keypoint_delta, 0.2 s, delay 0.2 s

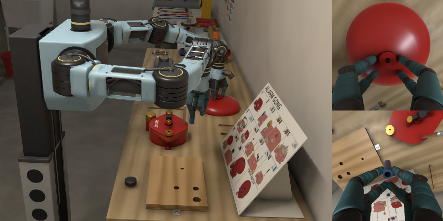R 131 546 1206, 0 100 -1, 39 1 92, 11, tips 18 -13 130, 19 14 131, -19 5 130, -19 -6 130. L 260 675 1687, 0 100 0, -72 0 -70, 45, tips 19 30 131, 19 -30 131, -19 -30 131, -19 30 131. Base. Camera 733, 2 41 91, 100 -4 0

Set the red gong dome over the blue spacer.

R495459611505500513496499493t500513495i500478489m500481489r500519489 L500500500t500500500i500500500m500500500r500500500 B500500500
